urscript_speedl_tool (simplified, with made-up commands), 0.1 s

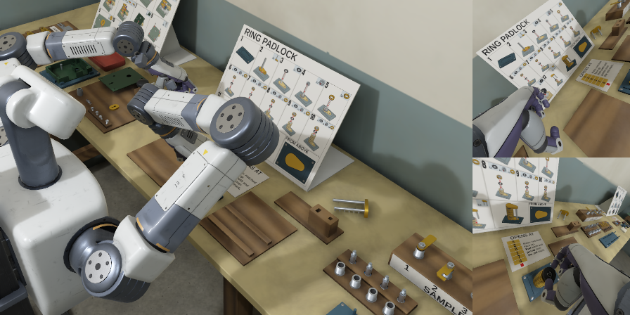R -86 865 1004, -3 99 17, 97 7 -22, 12, tips 18 27 107, 18 65 108, 7 44 68, -10 41 60, -22 40 55. L -156 844 1237, 4 99 -15, -97 0 -25, 26, tips 17 -18 107, 16 -75 108, 6 -44 74, -10 -40 66, -21 -39 59. Base. Camera 952, 1 64 77, 100 -1 0

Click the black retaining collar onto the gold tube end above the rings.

right: speedl(in_tool([-0.002, 0.000, -0.006, 0.00, -0.02, -0.04]), a=5)
right: rq_move(224)
right: set_thumb([-0.001, -0.012, 0.007])
right: set_index([0.004, 0.028, 0.007])
right: set_middle([0.000, 0.000, 0.000])
right: set_ring([0.002, -0.001, 0.011])
right: set_little([-0.007, 0.000, 0.011])
left: speedl(in_tool([0.000, 0.000, 0.000, 0.00, 0.00, 0.00]), a=5)
left: rq_move(186)
left: set_thumb([0.000, 0.000, 0.000])
left: set_index([0.000, 0.000, 0.000])
left: set_middle([0.000, 0.000, 0.000])
left: set_ring([0.000, 0.000, 0.000])
left: set_little([0.000, 0.000, 0.000])
set_base([0.000, 0.000, 0.00])
